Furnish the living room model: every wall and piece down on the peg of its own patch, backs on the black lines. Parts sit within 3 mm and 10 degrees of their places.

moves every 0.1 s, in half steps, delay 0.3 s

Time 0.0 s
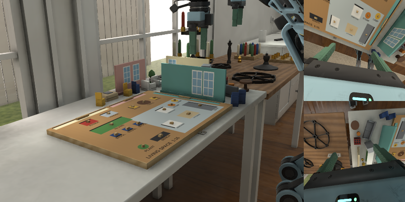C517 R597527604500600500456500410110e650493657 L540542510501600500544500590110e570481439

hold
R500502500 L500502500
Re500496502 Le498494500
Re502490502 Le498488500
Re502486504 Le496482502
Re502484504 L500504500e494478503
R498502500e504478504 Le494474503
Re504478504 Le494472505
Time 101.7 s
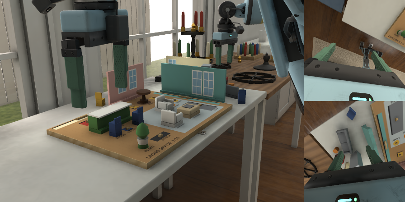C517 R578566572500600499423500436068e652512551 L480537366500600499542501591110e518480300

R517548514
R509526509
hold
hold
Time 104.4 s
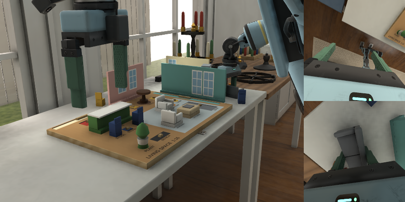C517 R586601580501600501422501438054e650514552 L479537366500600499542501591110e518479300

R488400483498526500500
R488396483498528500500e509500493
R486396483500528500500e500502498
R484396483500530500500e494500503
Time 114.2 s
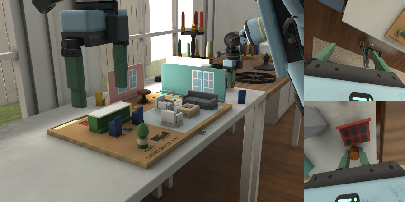C517 R593595597501600500558500581027e649514553 L479537366500600499542501591110e518480300

R448432459500480500500
R435446448500474498500
R430454442500472498500
R430456442500472500500
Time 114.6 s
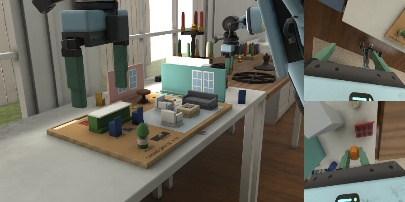C517 R587577592500600500551500586027e652512551 L479537366500600499542501591110e518480300

R430456442500472500500
R428456443498472500500
R426466439498472500500
R426480437500470500500e441488516
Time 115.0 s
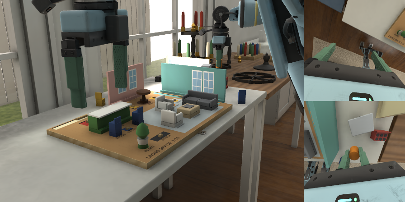C517 R573567580501600501532499595027e646511554 L479537366500600499542501591110e518480300

R424498439500470500500e435488514
R422510439500470500500e429490511
R426526437500470500500
R426532439500470502500
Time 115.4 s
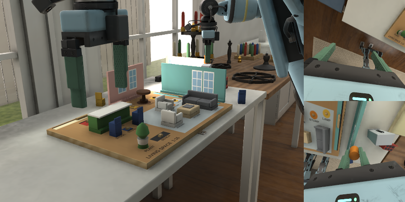C517 R556561566501600501511499599027e634510557 L479537366500600499542501591110e518479300

R428538441500470500500
R426536441500470500500
R426536439500470500500e421504494
R428540443500472500500
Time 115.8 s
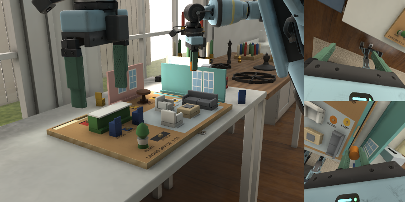C517 R540566553501600501488499599027e618509559 L479537366500600499542501591110e518479300

R439556452500478502500
R454572462500482502500
R472574477498488500500
R485564487500494500500
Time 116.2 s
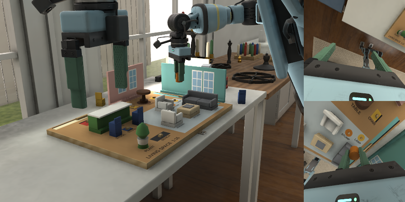C517 R525575540501600501467499594027e600511557 L479537366500600499542501591110e518480300

R493544495500498502500
R496526496500498502500
R498512498
hold
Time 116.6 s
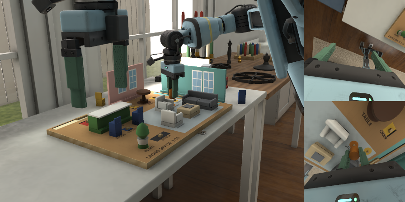C517 R519590536501600501460499592027e591517555 L479537366500600499542501591110e518480300

hold
hold
R498502502
R496504502498500502500
R498506500
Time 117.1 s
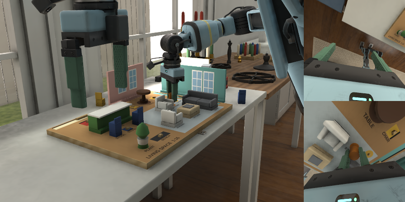C517 R519592535500600501459499591027e591519554 L479537366500600499542501591110e518480300

R500508500
R500512500
R500514500
R500510500
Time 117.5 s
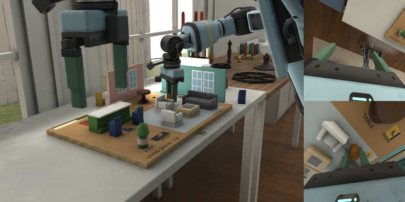C517 R519593536499600500459500591027e591519554 L479537366500600499542501591110e518480300

R500506500
hold
R500502500
hold
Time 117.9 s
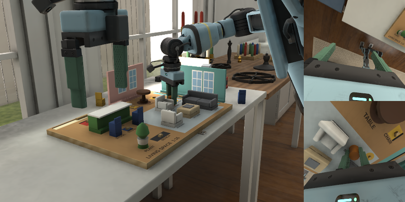C517 R519595536499600500459500591027e591520554 L479537366500600499542501591110e518480300

hold
R500500500500502500515
hold
R500500500500500500500
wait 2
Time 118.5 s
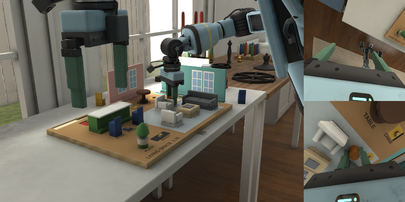C517 R519596536500600500460500592038e591521554 L479537366500600499542501591110e518480300

hold
R500486502
R502466504500502500500e504478504
R505440508500506500500
R509426515500512500500
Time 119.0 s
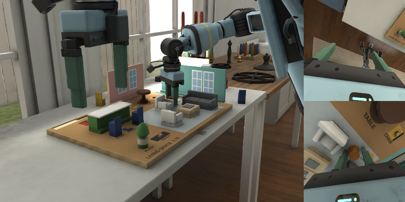C517 R519596536500600500460500592042e591521554 L479537366500600499542501591110e518480300

R524428538500528500500
R538438559500544500490
R545446572500552498500
R545452574500554498500
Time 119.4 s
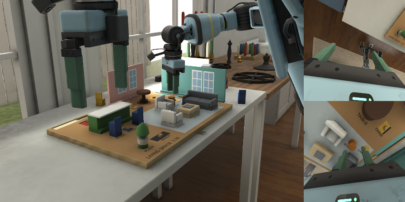C517 R520582538499600500466499594042e593515555 L479537366500600499542501591110e518480299

R545454574500556498500
R547456574500556500500
R547462576500556500500
R547470576500556498500e538488502
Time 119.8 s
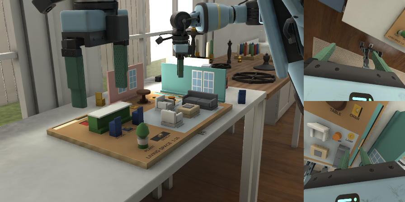C517 R529571554500600500505500600032e605511558 L479537366500600499542501591110e518480299

R541486566500550498500e528490501
R531498553500540500500 Le500496500
R522502536502526500500
R514504523502516500500
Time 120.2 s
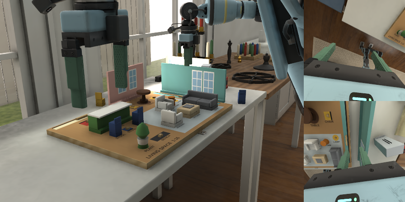C517 R540564570501600500545500589032e614509559 L480538366500600499542501591110e518480299

hold
R500500504500502500500
hold
hold
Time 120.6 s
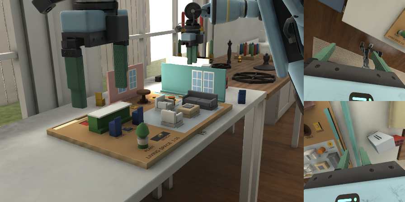C517 R544564577501600500561499580032e618508559 L479537366500600499542501591110e518480300

R500510498
R498524498
R498540498
R498550500
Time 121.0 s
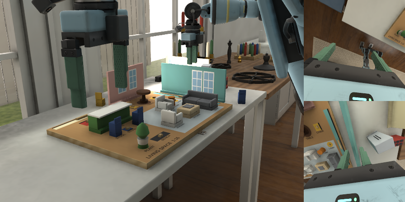C517 R544564577501600500561499579032e618508559 L479537366500600499542501591110e518480300

R500548500
R500540500
R500526500
R500516500
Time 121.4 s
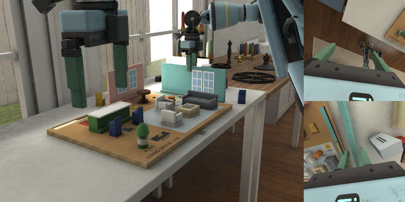C517 R544573577501600500561499580032e618510559 L479537366500600499542501591110e518480300

R500508500
hold
hold
R500500500498500500475
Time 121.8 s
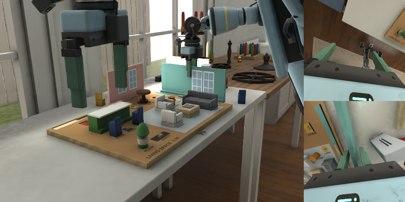C517 R544578577501600500561499580032e617512559 L479537366500600499542501591110e518480300

hold
hold
hold
hold
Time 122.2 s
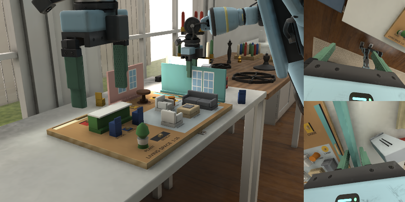C517 R544579577501600500561500580023e617512559 L479537366500600499542501591110e518480300

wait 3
R495486490
R488472477500498500500
R480454460
R473444444
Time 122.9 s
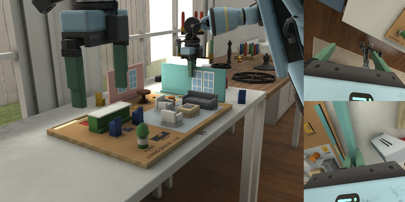C517 R544578577501600500561500579010e617512559 L479537366500600499542501591110e518480300

R470464441500498500500
R473492444
R480508458
R488506475
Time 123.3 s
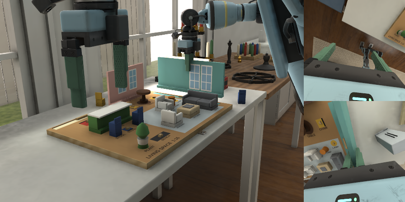C517 R539569567501600500560500580010e615510559 L479537366500600499542501591110e518480300

R495502488
hold
hold
hold
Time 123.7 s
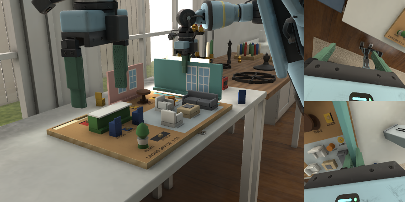C517 R535570559501600500559500580010e611510559 L479537366500600499542501591110e518480300

R500502500
R498504500502500500500
R498506500
R498510500
R500512500
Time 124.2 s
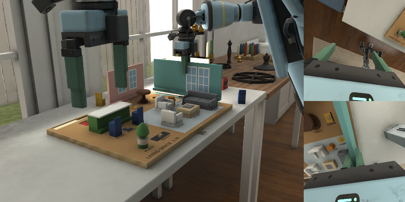C517 R535571559501600500559500580010e611510559 L479537366500600499542501591110e518480300

R500512500
R500508500
R500506500
hold
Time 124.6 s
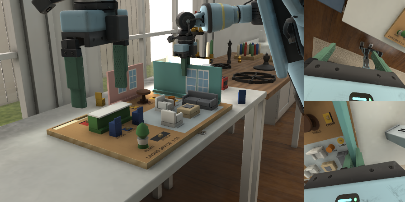C517 R535573559501600501559499580010e611511559 L479537366500600499542501591110e518480300

hold
R500498500
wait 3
R500500500500500500522
hold
hold
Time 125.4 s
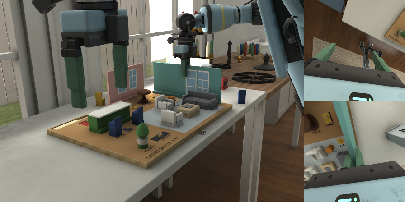C517 R535574559501600500559499580010e610511559 L479537366500600499542501591110e518480300

hold
hold
hold
hold
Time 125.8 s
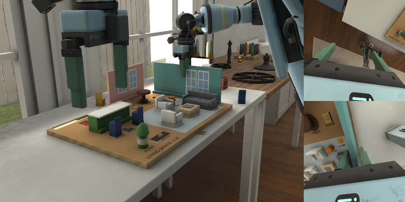C517 R535574559501600500559499580032e610511559 L479537366500600499542501591110e518480300

R502486500
R504470500
R506444497500502500500
R510424497500506500500
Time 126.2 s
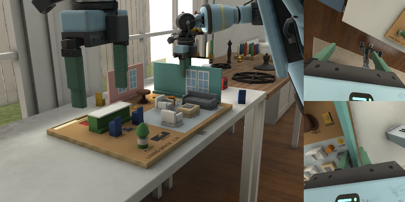C517 R535574559501600500559499580032e610511559 L479537366500600499542501591110e518480300

R524416496500514500500
R539428492500522500500
R563464490500534500500
R585504486500546500510
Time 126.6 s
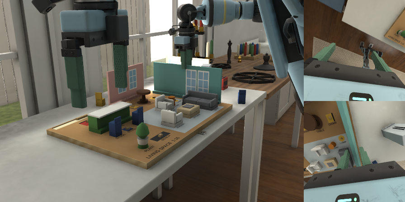C517 R536563559501600500561499579032e612508559 L479537366500600499542501591110e518480300

R595524483500552500500
R593530481500552500500
R587540482498550498500
R583550484498546498500
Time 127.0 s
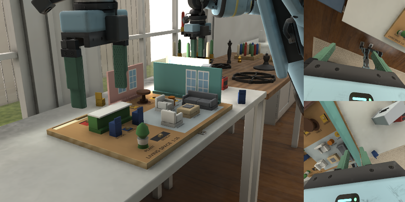C517 R549555557500600501579499562032e625508559 L479537366500600499542501591110e518480299

R577558487500544500500
R575562487500542500500
R573564485500542500500e569512465 Le500500500
R571562485500540500500
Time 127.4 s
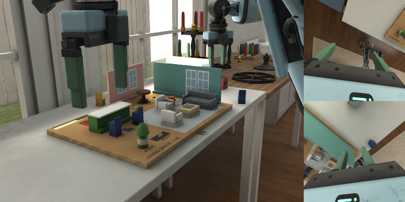C517 R568563553501600500596499529042e644511555 L479537366500600499542501591110e518480299

R559554488498534500500
R549544491498526500500
R532530495500518500500
R518518496500512500500
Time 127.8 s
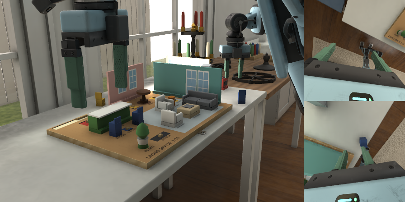C517 R584576550500600501600500498042e660513547 L479537366500600499542501591110e518480299

R508508497
hold
hold
hold
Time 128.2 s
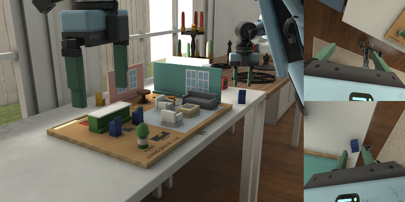C517 R591583548500600500598500483042e666513543 L479537366500600499542501591110e518480299

R498510502
R498524502500498498500
R498538502
R498546500
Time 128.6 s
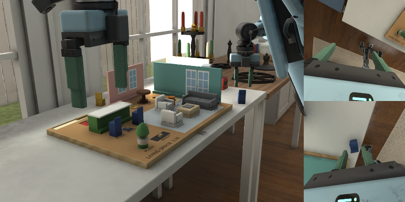C517 R592584548500600500598500482042e667513543 L479537366500600499542501591110e518480300

R500546500
R500538500
R500526500
R500516500
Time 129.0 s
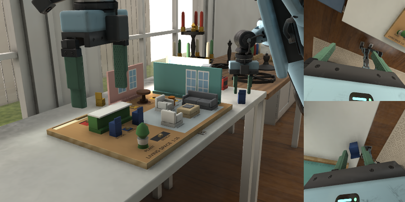C517 R592592549501600500599499483042e664512545 L479537366500600499542501591110e518480300

hold
hold
R500500500500500500479
hold
